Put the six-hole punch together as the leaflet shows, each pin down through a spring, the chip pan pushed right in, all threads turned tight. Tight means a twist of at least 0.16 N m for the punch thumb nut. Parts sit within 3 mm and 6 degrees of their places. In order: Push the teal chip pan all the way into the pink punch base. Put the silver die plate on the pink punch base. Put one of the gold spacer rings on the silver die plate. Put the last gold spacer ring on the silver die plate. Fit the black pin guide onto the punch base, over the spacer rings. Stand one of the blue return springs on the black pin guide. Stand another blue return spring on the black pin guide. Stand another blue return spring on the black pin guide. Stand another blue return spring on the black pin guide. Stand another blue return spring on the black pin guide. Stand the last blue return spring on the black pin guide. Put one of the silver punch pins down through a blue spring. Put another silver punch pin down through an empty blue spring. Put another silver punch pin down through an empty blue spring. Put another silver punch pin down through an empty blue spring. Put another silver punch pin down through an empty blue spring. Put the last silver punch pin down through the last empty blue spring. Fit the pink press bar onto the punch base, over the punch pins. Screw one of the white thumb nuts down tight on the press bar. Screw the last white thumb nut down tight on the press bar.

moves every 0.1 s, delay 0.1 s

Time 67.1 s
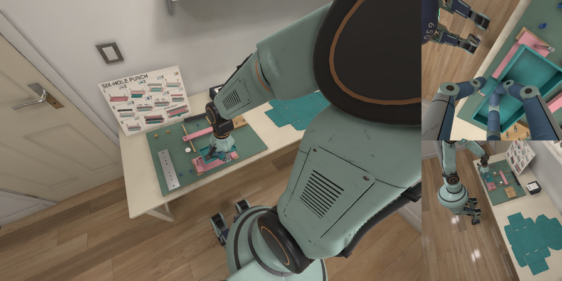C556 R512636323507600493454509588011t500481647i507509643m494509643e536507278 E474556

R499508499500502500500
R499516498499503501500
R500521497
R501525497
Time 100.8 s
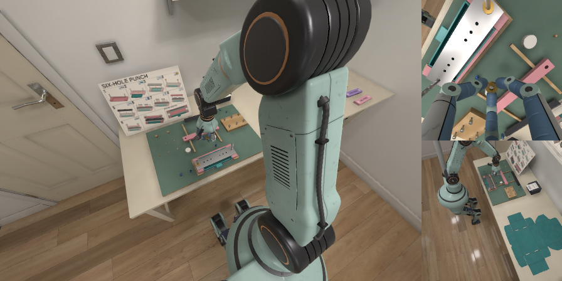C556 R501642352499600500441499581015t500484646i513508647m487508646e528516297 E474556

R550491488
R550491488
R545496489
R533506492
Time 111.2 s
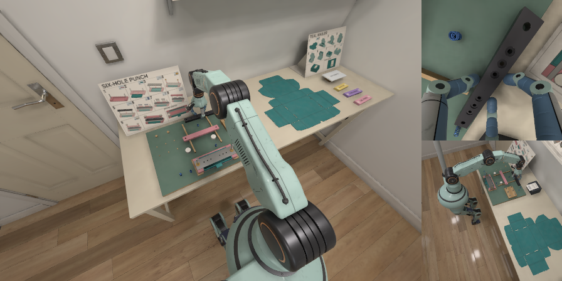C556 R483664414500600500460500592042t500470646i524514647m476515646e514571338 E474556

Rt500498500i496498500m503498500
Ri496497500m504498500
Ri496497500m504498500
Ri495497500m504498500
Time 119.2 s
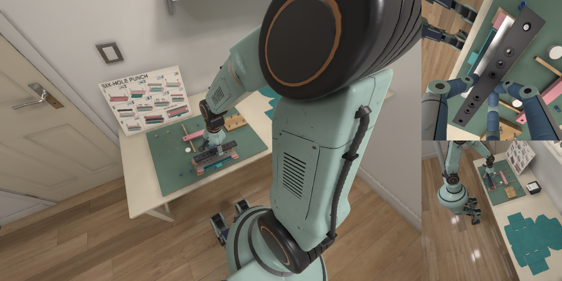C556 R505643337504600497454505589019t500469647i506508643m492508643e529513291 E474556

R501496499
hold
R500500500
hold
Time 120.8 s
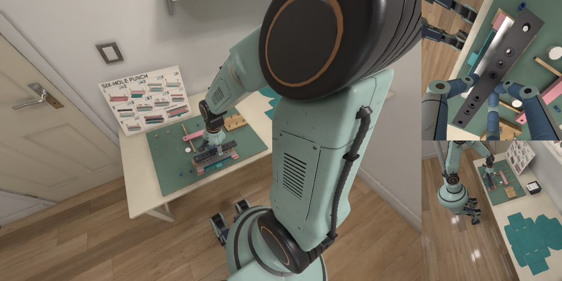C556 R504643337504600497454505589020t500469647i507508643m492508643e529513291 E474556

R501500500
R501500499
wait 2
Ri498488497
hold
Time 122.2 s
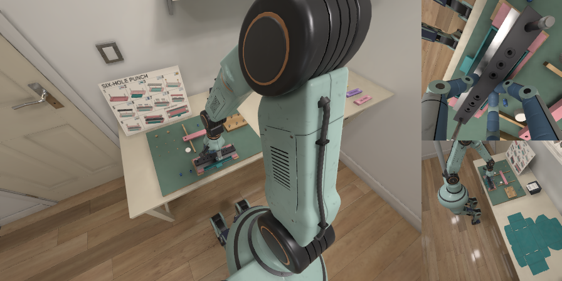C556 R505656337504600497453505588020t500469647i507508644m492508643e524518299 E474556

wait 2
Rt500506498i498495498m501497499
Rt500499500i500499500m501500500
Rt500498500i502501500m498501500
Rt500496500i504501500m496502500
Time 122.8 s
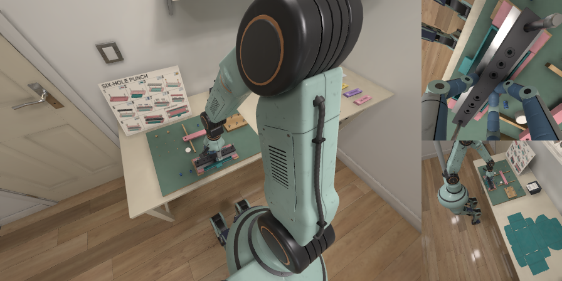C556 R505656337504600497453505588022t500468647i507510644m492509643e524518300 E474556

Rt500490500i517507501m483508501
Rt500490500i527511501m475510502
Rt500496500i527510501m480508503
Rt500503500i513505501m490503502
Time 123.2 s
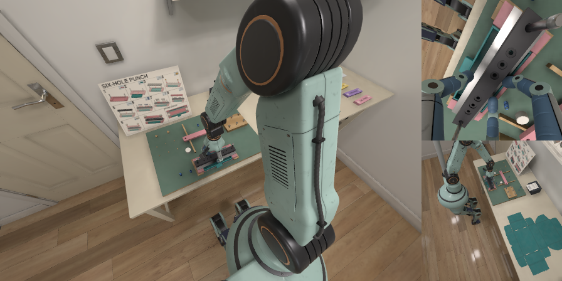C556 R505656336504600497453505588059t500458647i530519645m470518645e524519300 E474556

Ri502500501
R500499501
R500497500
R500495500
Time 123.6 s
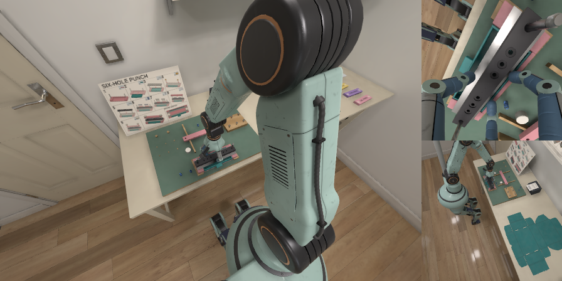C556 R505656337504600497453505588060t500462647i533519646m468519647e524518299 E474556

R500492500
R500489500
R500490500
hold
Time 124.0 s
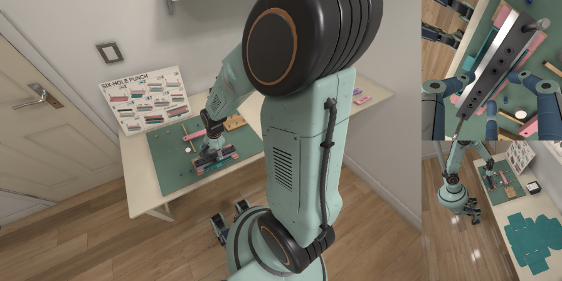C556 R505651337504600497453504588060t500462647i532519646m468519647e526516297 E474556

hold
hold
R500496503500494501500t500512500i490494500m510494500
R501492507500486501500
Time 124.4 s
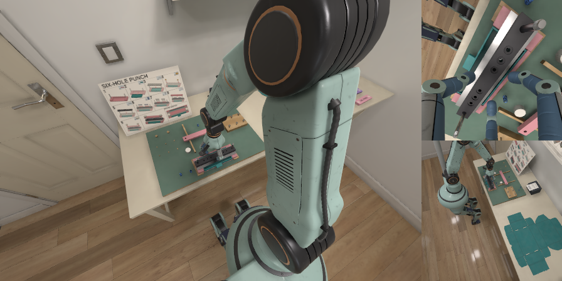C556 R505651337503600497450504586054t500465647i530518647m470517647e526516296 E474556

R502493512500478501500t500513500i490494500m511494500
R502496516500471502500t500503500i495497500m505497500
R503498517500469502500t500509497i490494496m511494496
R503499517500468501500t500505500i496498500m504498500
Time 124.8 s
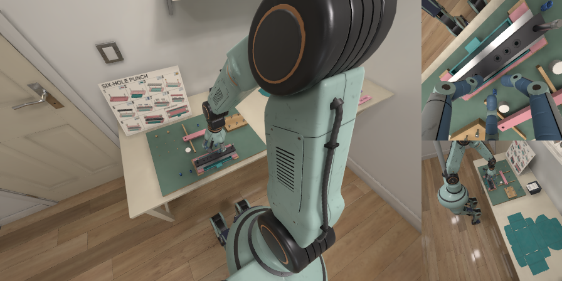C556 R506648343502600498420503560029t500477646i519511646m481511646e527516297 E474556

R503500516501467501500i497498501m503499501
R502502517501467501500t500504498i495497498m506497498
R502505517501468501500t500516492i480488489m520488488
R503509517501469501500t500499501i501500501m499500501
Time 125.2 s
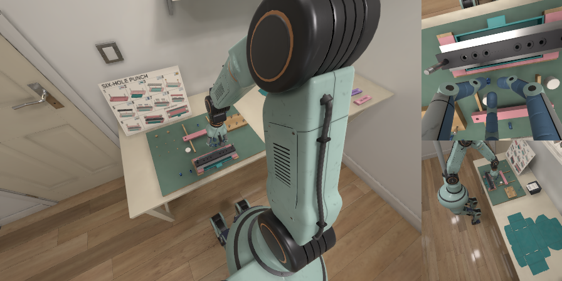C556 R507650351501600499401501514007t500487643i510506642m491505642e527519302 E474556

R502516513501476501500
R501521507501485500500i509506505
R500514503501493500500
R500505501
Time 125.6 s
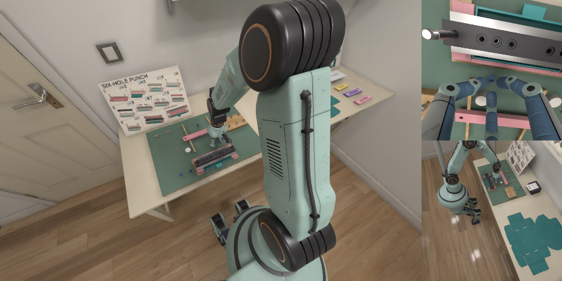C556 R507656355500600500401500489021t500481647i516509646m484509647e526523307 E474556

Rm499501500
hold
hold
R500506501
R500512501
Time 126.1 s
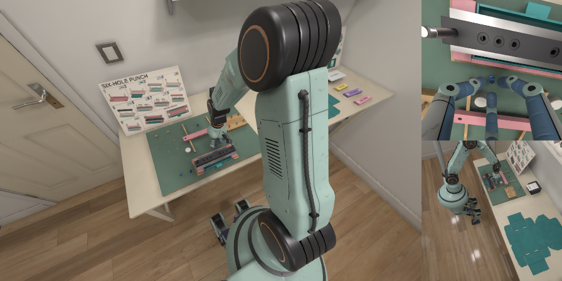C556 R507657355500600500401500489022t500481647i516509647m484509647e526524308 E474556

R500514501
R499511501
R500506500
hold
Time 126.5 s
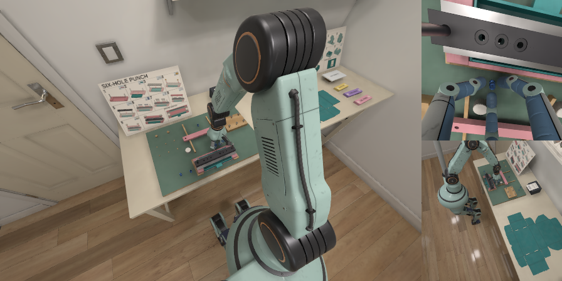C556 R507662355500600500401500489022t500481647i516509647m483509647e524526311 E474556

R500500500
hold
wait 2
Rt500506500i496498500m504497500
hold
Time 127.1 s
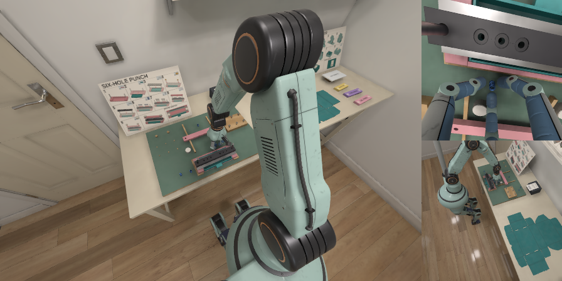C556 R507662355500600500401500489020t500483647i516509647m484509647e524526311 E474556

Rt500506500i496497500m505497500
Rt500506500i495497500m505498500
Rt500506500m505498500
Rt500506500i495497500m505497500
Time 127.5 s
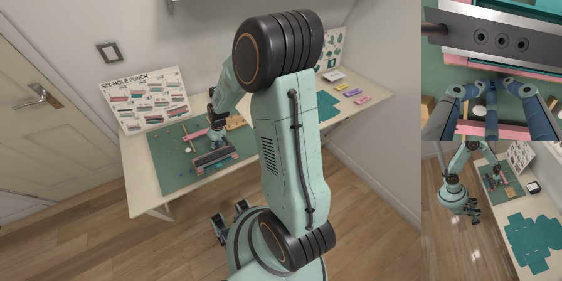C556 R507662355500600500401500489008t500490648i511506647m489506647e524526311 E474556

Rt500503498i496498497m504498497
Rt500506495i491495494m508495494
Rt500509494i487493492m512493492
Ri488493493m511494493
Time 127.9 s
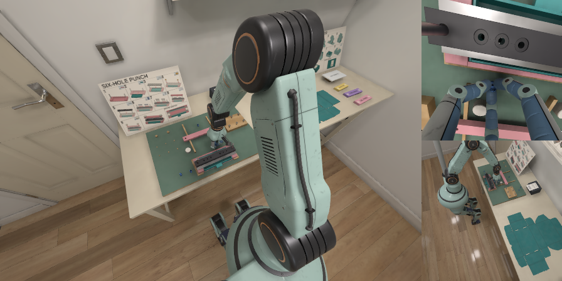C556 R507662355500600500401500489006t500491646i511506647m490505646e524526311 E474556

R500494499t500508496m511495494
R499484498
R495475491500497500500m511496494
R489472481500493500500
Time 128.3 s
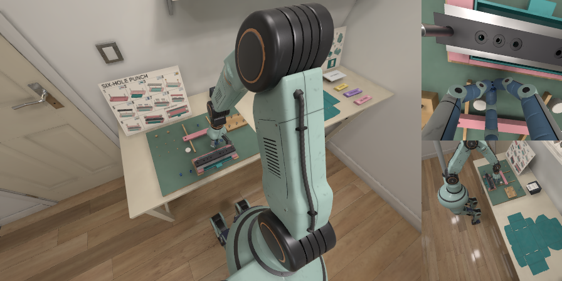C556 R506656354500600500401500487005t500491646i511506647m490505646e526522306 E474556

R484475471499490500500
R480483465499487500500
R479491463500486500500
R478495461500486500500
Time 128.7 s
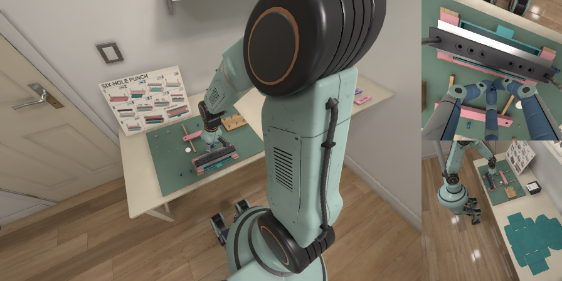C556 R498648339500600501405500469005t500491646i511506647m491505646e526515295 E474556

R481499466499488500500
R486506476499491500500
R492508486499495501500
hold
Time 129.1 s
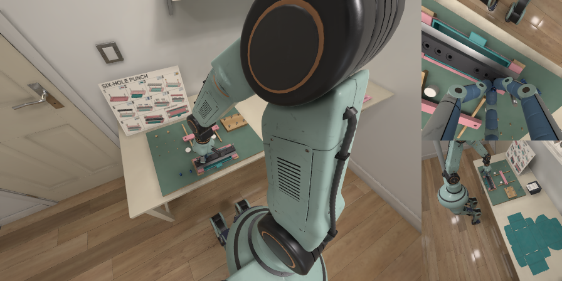C556 R492649328500600500410500456005t500491646i511506647m491505646e524514291 E474556

hold
R500500500
hold
Rt500507496m511497495
hold
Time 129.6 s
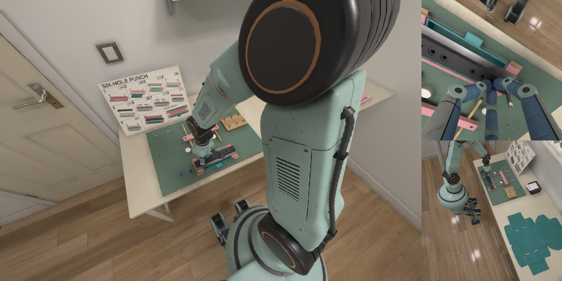C556 R492649327500600500410499456005t500491646i511506647m491505646e524514291 E474556

R501501501
R501503502
R501504502500500499500
R501504501
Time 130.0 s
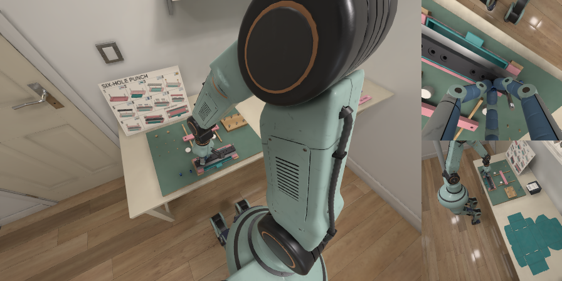C556 R492650328500600500410500456006t500492646i511506647m491506646e523515292 E474556

Ri487494493
R501501500
hold
R500500500
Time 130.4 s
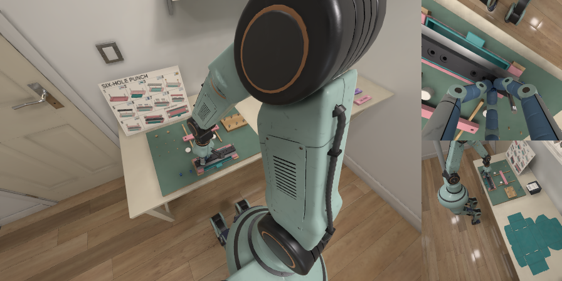C556 R492651328500600500410500456006t500492646i511506647m491506646e523515293 E474556

R499500500
hold
R500501499
hold
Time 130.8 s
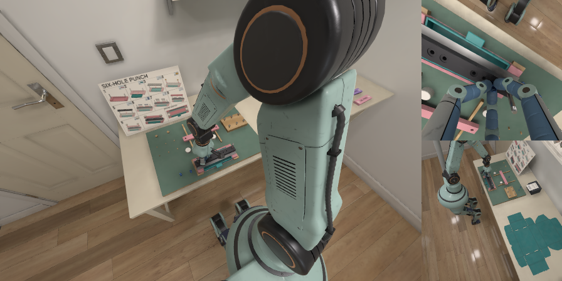C556 R492651328500600500410500456006t500492646i511506647m491506646e523515293 E474556

hold
hold
R500501500t501506497i486494492m512496494
hold
hold
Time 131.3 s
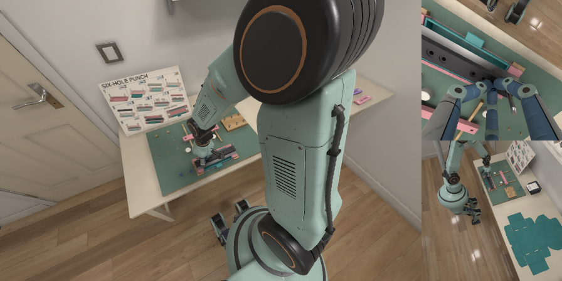C556 R492652328500600500410500456005t500492646i511506647m491506646e522515293 E474556

hold
Rt500503498i493497496m506498497
Rt500501500i499500500m501500500
Rt500498500i502501500m498501500
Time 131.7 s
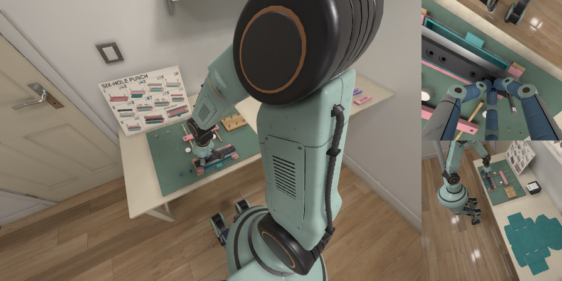C556 R492652328500600500410500456006t500491646i511506647m490506646e522515293 E474556

Rt500496500i503502500m496502500
Rt500491500i506503500m494504500
Ri505503500
Ri502501500m497502500
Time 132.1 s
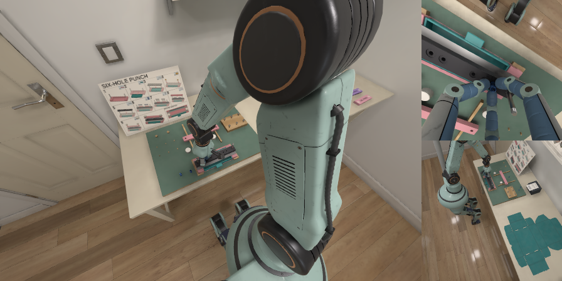C556 R492652328500600500410500456018t500484646i515509647m486509647e522515293 E474556

Rm499500500
R500494500
R500483500
R497472497500505500500
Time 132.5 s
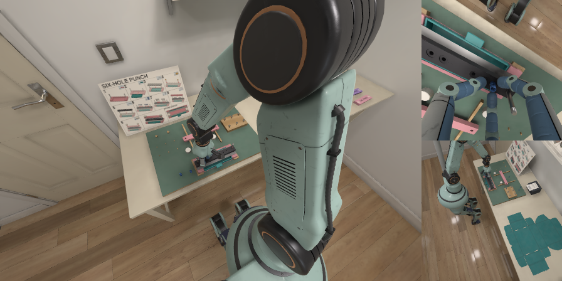C556 R492650328500600500410500456022t500481646i516509647m484510647e524514290 E474556

R491465493500514500500
R485471490500522500500
R481485488500528500500
R478499486499532500500
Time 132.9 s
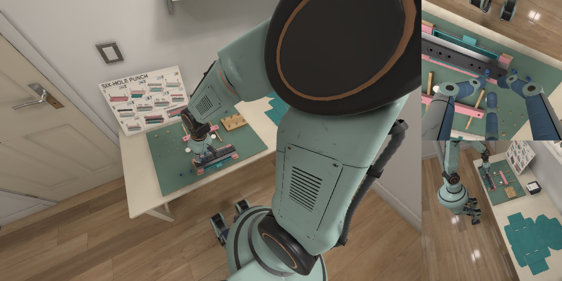C556 R487637325500600501402500480022t500481646i516509647m484510647e528510283 E474556

R478510485499533501500
R480521486500531501500
R482533487500528500500
R487537491499520500500
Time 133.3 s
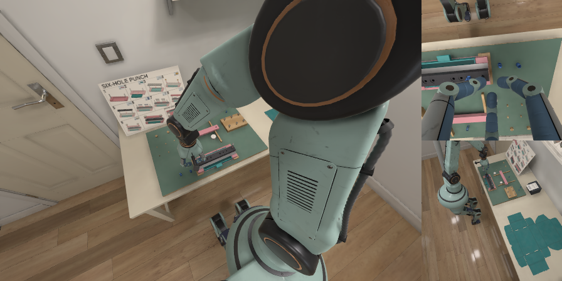C556 R478643318501600500404500527022t500481646i516509647m484510647e520514287 E474556

R493535495499510501500
R498524498500503501500
R500510500
hold
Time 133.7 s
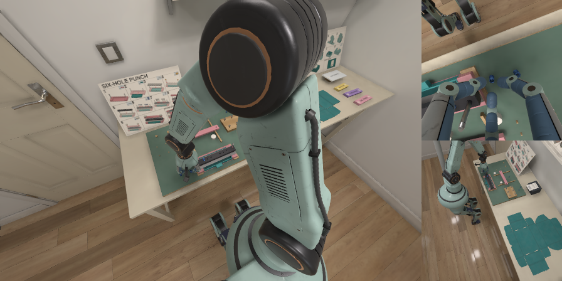C556 R476656316501600500408501540022t500481646i516509647m484510647e513519292 E474556

hold
R501507501
R500513501
R500514501500501501500
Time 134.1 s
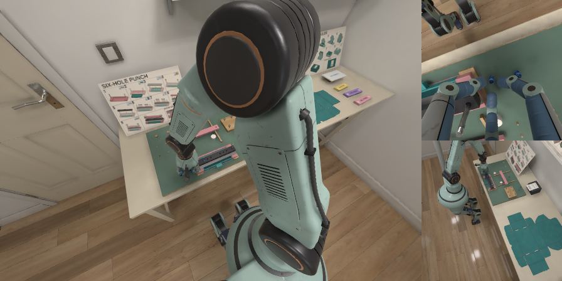C556 R476658317500600500408500540022t500481646i516509647m484510647e511520294 E474556

R500511501
R500506500501500500500
hold
hold
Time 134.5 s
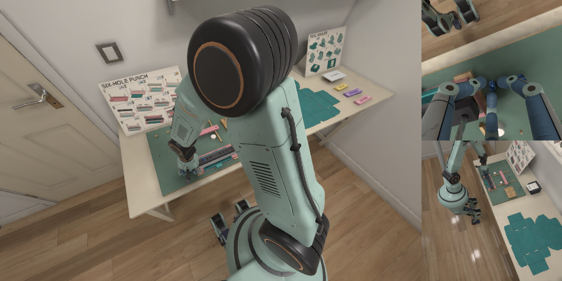C556 R476662317500600500409500541022t500481646i516509647m484510647e509522295 E474556

R500500500
Rt500505500i496498500m504497500
hold
Rt500505500i495497500m505497500
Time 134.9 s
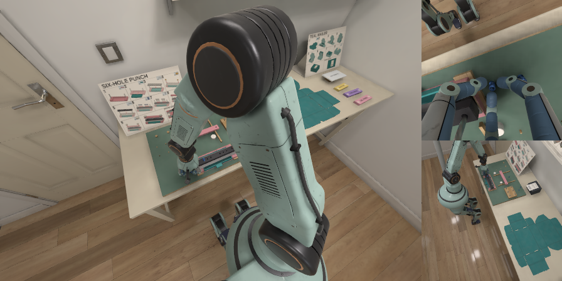C556 R476662317500600500409500541016t500485646i514508647m486508647e509522295 E474556

Rt500505500i495497500m505498500
Rt500504500i495497500m505498500
Rt500505500i495497500m505497500
Rt500502499i496498498m503498498
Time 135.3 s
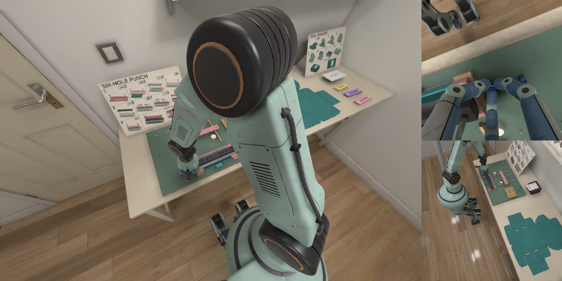C556 R476662317500600500409500541008t500489647i510506648m490506648e509522295 E474556

Rt500505497i492495495m507495495
Rt500508495i488493492m511493492
hold
R500498500i490494493
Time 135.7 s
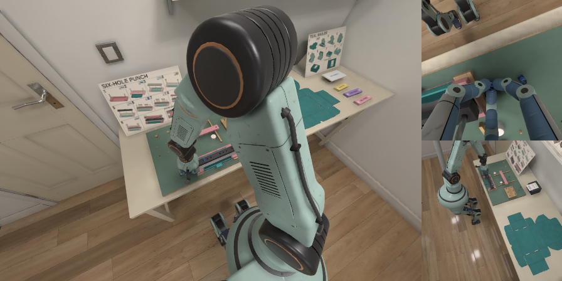C556 R476662317500600500409500541006t500489646i509505647m490505646e509522295 E474556

R500486500m511495494
R501473501500498500500
R504461502500495500500
R508455504499491500500
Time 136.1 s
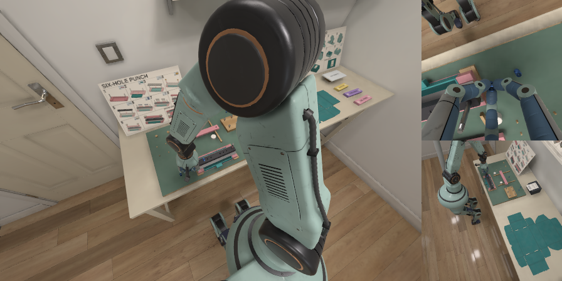C556 R476651317499600501407499537006t500489646i509505646m491505646e516516289 E474556

R515458509500482500500
R522467514500473500500
R527482517500468499500
R528497518500466499500
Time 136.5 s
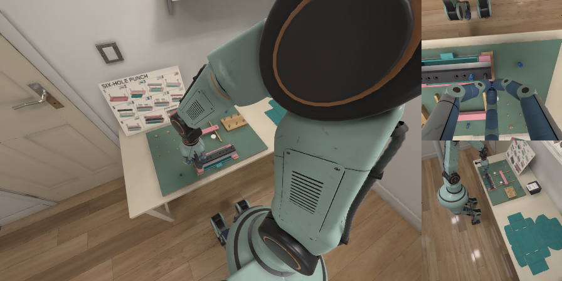C556 R485637323499600500400499502006t500489646i509505646m491505646e528510282 E474556

R528511518500465499500
R525522517501468499500
R517528511501479499500
R508529505501490499500
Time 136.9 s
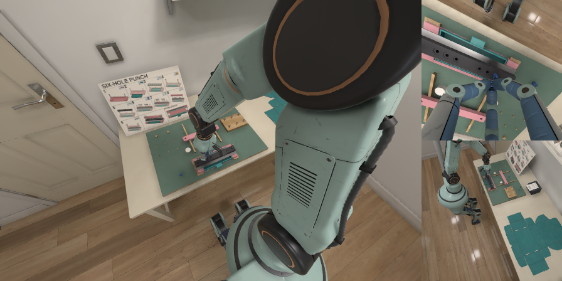C556 R495645329499600500409499459006t500489646i509505646m491505646e527512288 E474556

R502518501
R501506500500499500500
R500500500i490495494m510494494
hold
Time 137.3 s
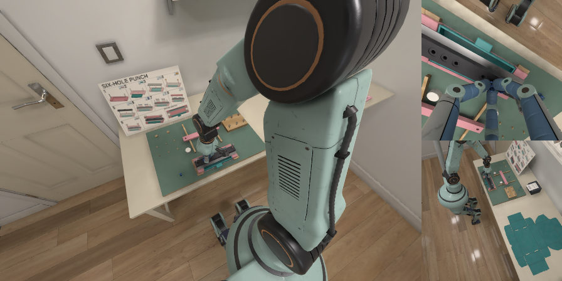C556 R496650330500600500410499456006t500489646i509505646m491505646e525514292 E474556

R500500500501500500500
R500500500
hold
hold
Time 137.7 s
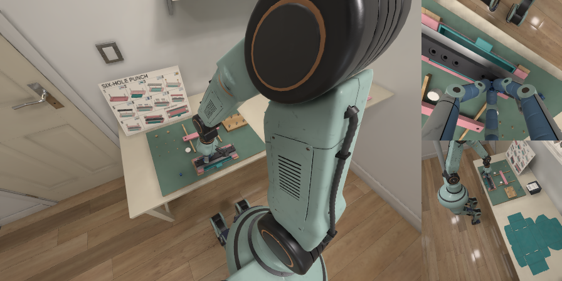C556 R496650330500600500410500456006t500489646i509505646m491505646e525514292 E474556

R500502499
R500504499499500500500
R500504499
hold
R500501500
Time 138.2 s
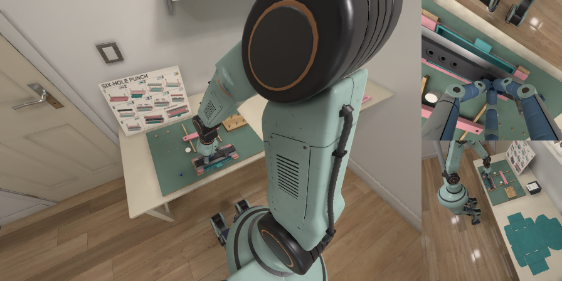C556 R496651329500600500410499456006t500489646i509505646m491505646e525515292 E474556

R500501500
R500501501
Rt500509495i491494495
R499501500
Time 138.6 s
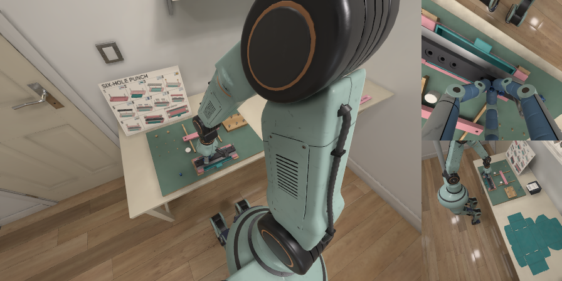C556 R496651330500600500410499456006t500489646i509505646m491505646e524515293 E474556

R499500499
R500500499
R501500499
R501501500
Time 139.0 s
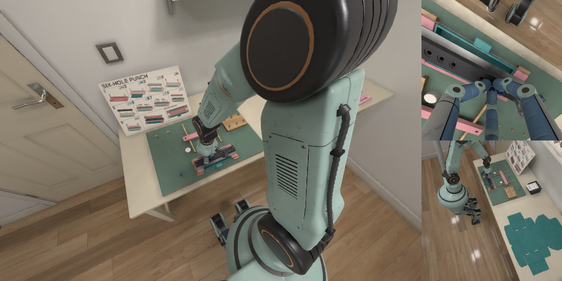C556 R496651329500600500410499456006t500490646i510505646m491506646e524515293 E474556

hold
hold
hold
hold
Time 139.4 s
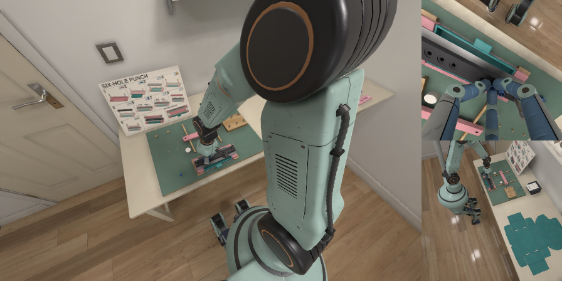C556 R496651329499600500410499456006t500490646i510505646m491506646e524515293 E474556

Rt500504498i495497497m505496497
Rt500499500i499500500m501500500
Rt500498500i502501500m498501500
Rt500496500i504502500m497502500
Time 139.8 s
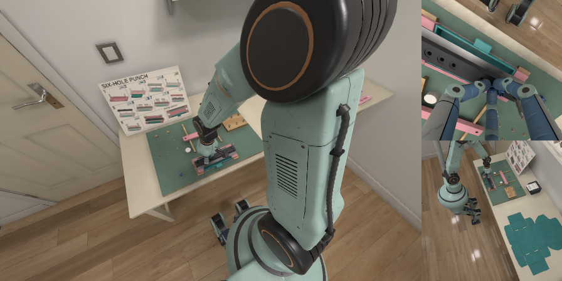C556 R496651329500600500410499456008t500488646i510506647m490506647e524515293 E474556

Rt500493500i506503500m494503500
Ri505503500m494503500
Rm496502500
hold
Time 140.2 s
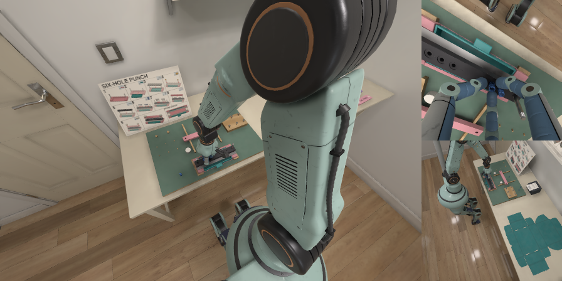C556 R496652329500600500410499456021t500482646i516509646m484509647e524515293 E474556

R499494500
R499482500
R493471496
R482465490
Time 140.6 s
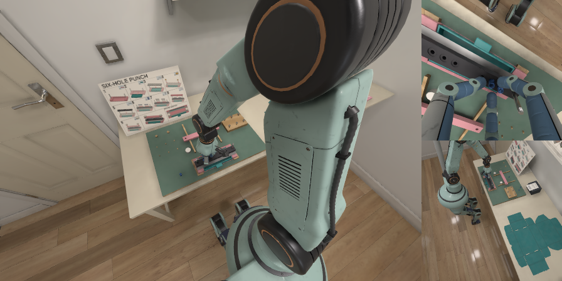C556 R496646329499600500410499456022t500481646i517509647m483510647e527512288 E474556

R471472485
R462488480
R457501478
R458511478
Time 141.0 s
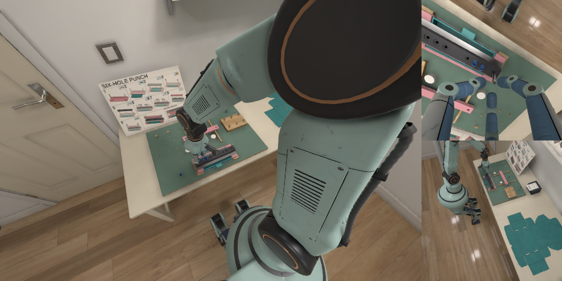C556 R482637322500600500410500456022t500481646i517509647m483510647e525511283 E474556

R460520479
R466530483
R476536488
R487537493
